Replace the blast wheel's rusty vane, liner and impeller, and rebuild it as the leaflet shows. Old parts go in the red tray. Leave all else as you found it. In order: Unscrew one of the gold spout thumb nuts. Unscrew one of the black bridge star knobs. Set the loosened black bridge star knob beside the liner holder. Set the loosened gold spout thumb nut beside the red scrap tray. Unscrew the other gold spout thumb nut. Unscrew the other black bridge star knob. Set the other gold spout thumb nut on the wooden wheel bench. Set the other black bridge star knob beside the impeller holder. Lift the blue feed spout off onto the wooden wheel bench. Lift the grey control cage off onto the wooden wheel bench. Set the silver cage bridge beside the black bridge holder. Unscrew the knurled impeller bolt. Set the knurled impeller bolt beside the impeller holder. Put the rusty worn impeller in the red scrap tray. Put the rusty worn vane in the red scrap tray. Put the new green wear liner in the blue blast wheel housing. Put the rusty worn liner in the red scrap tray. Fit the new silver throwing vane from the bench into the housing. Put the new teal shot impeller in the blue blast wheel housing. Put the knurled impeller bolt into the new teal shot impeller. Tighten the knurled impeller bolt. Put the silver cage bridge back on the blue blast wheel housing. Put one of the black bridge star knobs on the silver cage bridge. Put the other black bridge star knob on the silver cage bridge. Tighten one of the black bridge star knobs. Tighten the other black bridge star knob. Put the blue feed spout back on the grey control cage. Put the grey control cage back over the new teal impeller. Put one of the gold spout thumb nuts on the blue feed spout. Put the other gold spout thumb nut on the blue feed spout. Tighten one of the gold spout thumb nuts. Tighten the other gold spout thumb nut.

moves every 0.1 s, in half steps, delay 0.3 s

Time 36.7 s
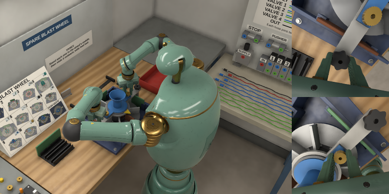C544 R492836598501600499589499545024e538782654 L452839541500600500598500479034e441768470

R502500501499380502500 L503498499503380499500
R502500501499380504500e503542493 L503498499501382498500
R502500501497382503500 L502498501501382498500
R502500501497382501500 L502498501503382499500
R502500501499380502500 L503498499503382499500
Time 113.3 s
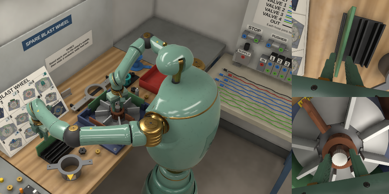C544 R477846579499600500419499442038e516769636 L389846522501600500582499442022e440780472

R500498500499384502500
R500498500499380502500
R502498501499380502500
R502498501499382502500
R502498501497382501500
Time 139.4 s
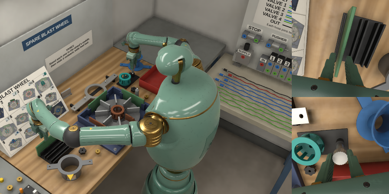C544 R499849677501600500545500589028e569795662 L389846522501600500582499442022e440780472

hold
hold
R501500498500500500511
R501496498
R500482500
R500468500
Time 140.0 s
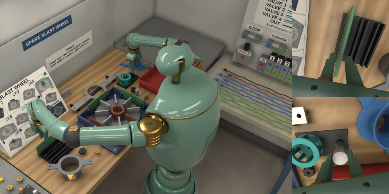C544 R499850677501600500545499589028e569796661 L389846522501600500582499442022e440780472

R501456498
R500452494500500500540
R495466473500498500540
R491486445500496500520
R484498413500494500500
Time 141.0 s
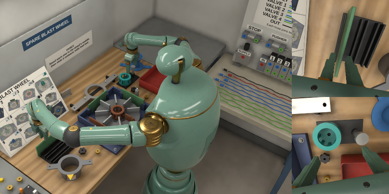C544 R495840660500600501542499591090e567792662 L389846522501600500582499442022e440780472

R475500375500492500500
R475500375499492502500
R476498377497490501500e423510466
R476498377498490499500e417510460
R474500377500492500500
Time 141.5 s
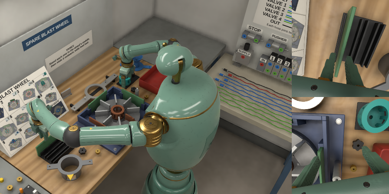C544 R488841627500600501534499594090e552794659 L389846522501600500582499442022e440780472

R474500379500492500500
R475504386499492502500
R480512396499492502500
R487518429497494501500
R493518461
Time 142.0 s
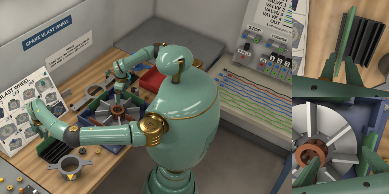C544 R481841595500600502526499596090e530794647 L389846522501600500582499442022e440780472

R499512487
hold
hold
hold
R500510500
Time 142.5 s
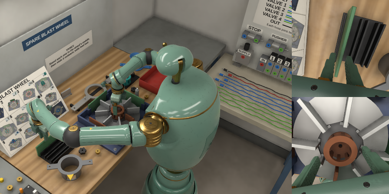C544 R478844579499600501522499597090e520797637 L389846522501600500582499442022e440780472

R497520501502498501500
R499530502
R500530500500500500500
R503524499
R500514500
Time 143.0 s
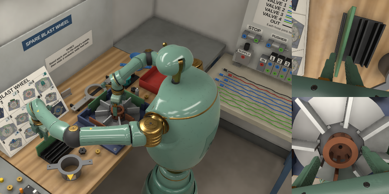C544 R478847579499600501522499598090e520799637 L389846522501600500582499442022e440780472

R500508500
hold
hold
R502498501500500500460
R502498501500500500460
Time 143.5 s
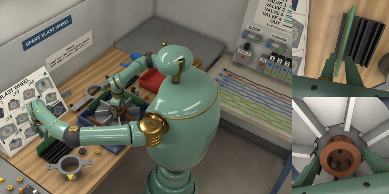C544 R478852579499600501522499598090e521803636 L389846522501600500582499442022e440780472

R501498498500500500460
R501498498500500500490e501506496
R500498500500500500490
R500498500500500500490
hold
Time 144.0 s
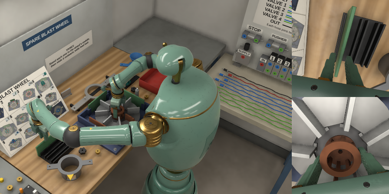C544 R478852579499600501522499598075e521803636 L389846522501600500582499442022e440780472

hold
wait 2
R501486498
R503470499
R500436500
R503412503
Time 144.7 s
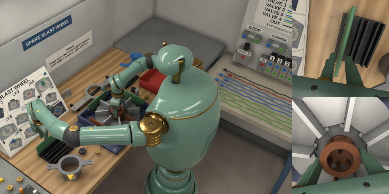C544 R478852579500600501522499598075e522804636 L389846522501600500582499442022e440780472

R510400512500508500500
R523412530500518500500
R542442559500534500500
R560472583500546500500e577472568
R571490600500554500500
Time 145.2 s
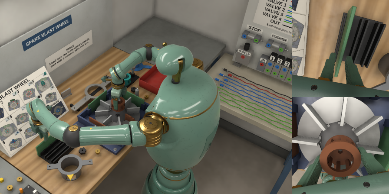C544 R479834581500600501526499597075e520790639 L389846522501600500582499442022e440780472

R574494603501558498500
R574494603501558498500
R572496603500558500500
R574496603500560500500
R574496603500560500500
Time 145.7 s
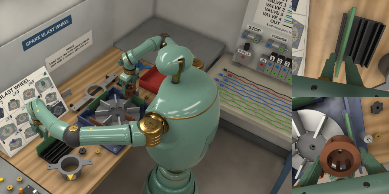C544 R495829604499600500565500576075e540782655 L389846522501600500582499442022e440780472

R574494603501558498500
R574496603500558500500
R573502605500560500500
R573516605500560500500
R571544604500560500500
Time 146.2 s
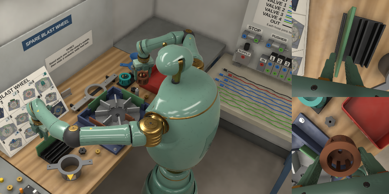C544 R514829631499600500594501534075e575779664 L389846522501600500582499442022e440780472

R571572604500558500500
R573590605501558498500
R574590603501558498500
R570578597502554501500
R563562586502548501500
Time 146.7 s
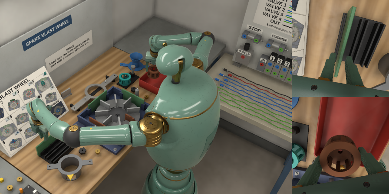C544 R532841658499600500598501481075e603779659 L389846522501600500582499442022e440780472

R545536560503534499500
R524516533503520499500
R508506512
R503506503500502500500
R501502498
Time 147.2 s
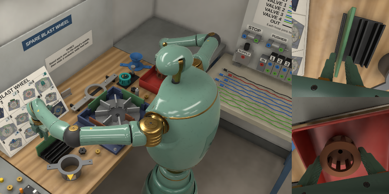C544 R547859679499600501583501444075e611778655 L389846522501600500582499442022e440780472

hold
hold
R501502498500500500511
R501498498
R501486498
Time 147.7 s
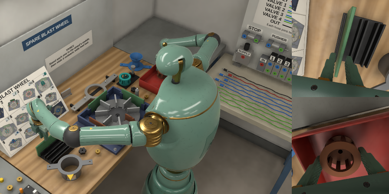C544 R547860680499600501582501443075e611778655 L389846522501600500582499442022e440780472

R500468500
R501442498
R498416495500498500500
R486402475500490500500
R472402451498480499460
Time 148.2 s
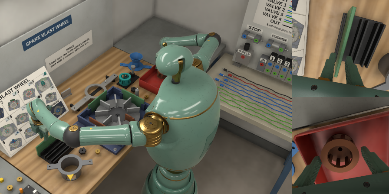C544 R547856680499600501582501443086e611778655 L389846522501600500582499442022e440780472

R456420423498468499460
R445444404500460500461
R441470392500456500500
R440490387499454497500
R443500386499454497500
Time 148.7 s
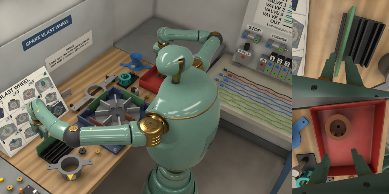C544 R540833668499600501590502457046e613775654 L389846522501600500582499442022e440780472

R443500386498454499500e414514529
R447498388498456499500
R447498386498456499500
R450500385498454499500
R450500385499454502500
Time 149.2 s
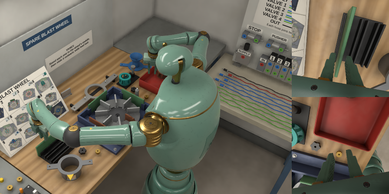C544 R525831639499600501600501497026e596780661 L389846522501600500582499442022e440780472

R451500383499454502500
R453498381498456499500
R455498382498456499500
R455502382500456500500
R458518381499454502500
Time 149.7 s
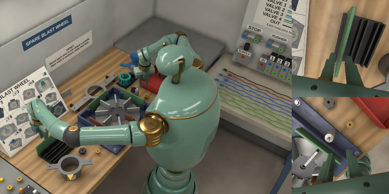C544 R512831609499600501593500537026e564782663 L389846522501600500582499442022e440780472

R460534382497454501500
R464552388498458499500
R468560400497464501500e425568416
R478548429499474502500e456560440
R489528462499486502500e481536467
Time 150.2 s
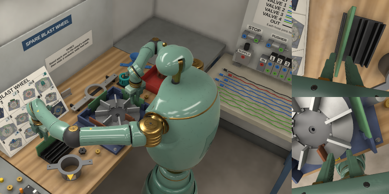C544 R500835579500600501570499571026e528786648 L389846522501600500582499442022e440780472

R497512486e494514489
R500504496497498501500
hold
hold
R500510500
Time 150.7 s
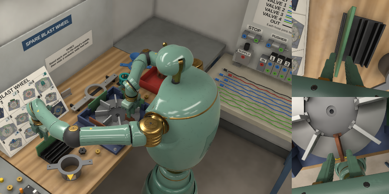C544 R496844566499600501558499581026e517796634 L389846522501600500582499442022e440780472

R499522502
R499528502
R500528500
R501528498
R503528499
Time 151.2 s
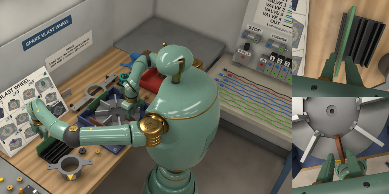C544 R496847566499600500557500582026e518799634 L389846522501600500582499442022e440780472

R502524501
R500516500
hold
hold
hold
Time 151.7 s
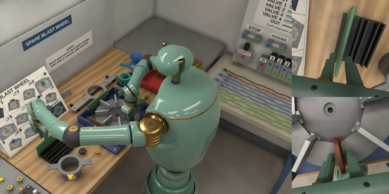C544 R496854566499600501558500582026e520805634 L389846522501600500582499442022e440780472

R502500501500502500474
hold
hold
hold
hold
hold
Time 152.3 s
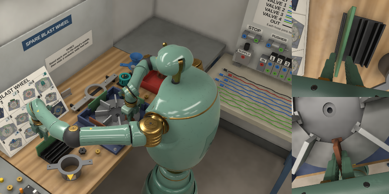C544 R496855566499600501558500581007e520805634 L389846522501600500582499442022e440780472

R493498506
R482498513
R471498521
R461498528
R456498532499500502500e510508506
R456498532
R461498528
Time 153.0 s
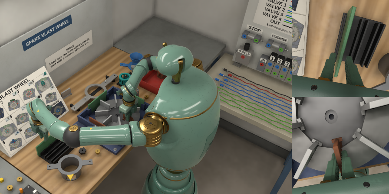C544 R493855569500600501558500581008e521805635 L389846522501600500582499442022e440780472

R469494520
R483482511
R497466507
R514436520500508500500
R530410539500518500500
